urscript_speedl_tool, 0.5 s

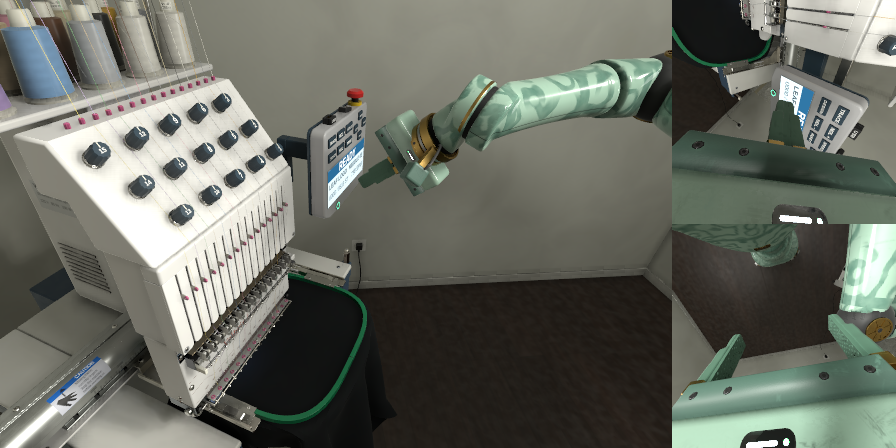R 603 49 513, 0 100 0, -100 0 -8, 110. L 57 286 564, -61 67 43, -55 -75 38, 0. Camera 1591, 1 55 83, 100 -2 0

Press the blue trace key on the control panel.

speedl(in_tool([0.000, 0.000, 0.000, 0.00, 0.00, 0.00]), a=5) # right
rq_move(0) # right
speedl(in_tool([-0.025, 0.086, -0.026, -0.23, -0.03, 0.06]), a=5) # left
rq_move(254) # left
